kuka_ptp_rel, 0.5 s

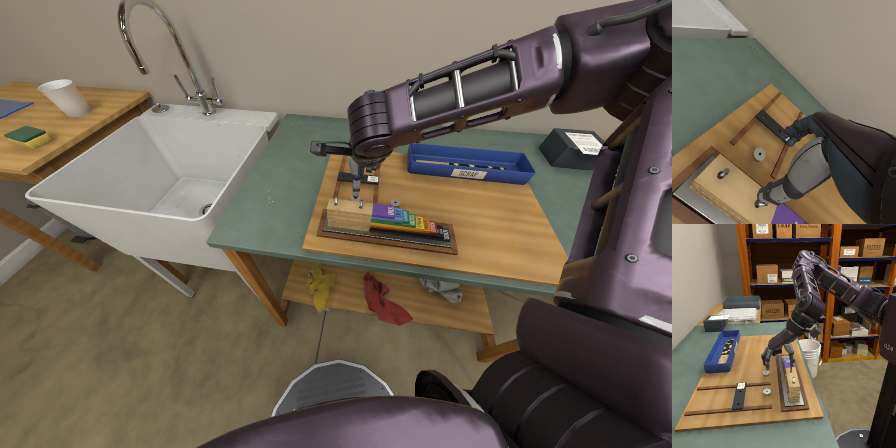R joints 130 37 -128 121 72 -68 103, 489 -128 979, 0 2 -100, 95 -30 0, 64, tips 13 1 105, 20 78 106, 5 77 106, -8 35 50, -18 34 44. Torso joints 591. Base. Camera 124 -15 1305, 61 -11 -78, -18 -98 0

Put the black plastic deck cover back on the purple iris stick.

PTP_REL {A1 -14.43, A2 -3.33, A3 3.09, A4 -23.32, A5 -3.26, A6 5.73, A7 -12.58}
GRIP(80.6)
SET_index({index_x 0.1, index_y 2.9, index_z -0.6})
SET_middle({middle_x 0.0, middle_y 1.9, middle_z -0.3})
SET_ring({ring_x 0.1, ring_y -2.0, ring_z 2.3})
SET_little({little_x -0.5, little_y 1.1, little_z 3.3})
